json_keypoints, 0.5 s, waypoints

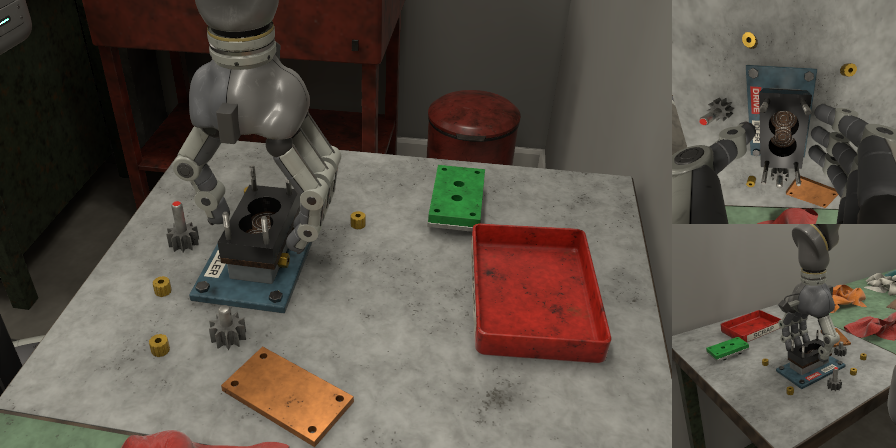R 503 22 66, 0 0 -100, 99 10 0, 71, tips 0 -49 175, 30 46 178, 0 46 178, -30 46 178. Base. Camera 780 -533 512, -26 75 -60, 95 31 -3
{"arm": {"points": [503.4, 22.3, 186.4, 458.0, 17.7, 66.4, 548.7, 27.2, 66.4], "thumb": [0.0, -48.7, 175.5], "index": [30.3, 46.2, 177.8], "middle": [0.0, 45.8, 177.8], "ring": [-30.3, 46.3, 178.0]}, "base": [0.0, 0.0, 0.000]}

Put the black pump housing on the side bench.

{"arm": {"points": [503.2, 22.4, 186.1, 464.3, 18.4, 66.0, 542.3, 26.6, 66.1], "thumb": [0.0, -41.8, 175.5], "index": [30.3, 39.1, 177.8], "middle": [0.0, 38.6, 177.9], "ring": [-30.3, 39.1, 178.0]}, "base": [0.1, 0.0, 0.000]}
